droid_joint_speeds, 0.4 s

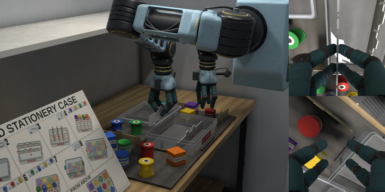R joints 79 61 -103 133 69 -77 -56, 330 -185 102, 1 0 -100, -66 75 -1, 30, tips 19 -23 131, 19 23 131, -19 23 131, -19 -23 131. L joints 98 16 -116 103 92 -65 91, 398 16 118, 0 0 -100, -99 -11 0, 0, tips 19 7 130, 19 -6 130, -19 -6 131, -19 7 130. Torso joints 729. Base. Camera -291 1129 580, 54 -79 -30, -83 -56 -1

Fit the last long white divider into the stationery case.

[-0.05, 0.26, 0.05, -0.02, 0.02, 0.05, 0.44, 0.69, 0.000, -0.005, 0.000, 0.000, 0.007, 0.000, 0.000, 0.006, 0.000, 0.000, -0.006, 0.000, -0.06, -0.13, -0.04, 0.02, -0.09, 0.06, 0.18, 1.00, 0.000, 0.000, 0.000, 0.000, 0.000, 0.000, 0.000, 0.000, 0.000, 0.000, 0.000, 0.000, -0.001, 0.000, 0.000, 0.000]
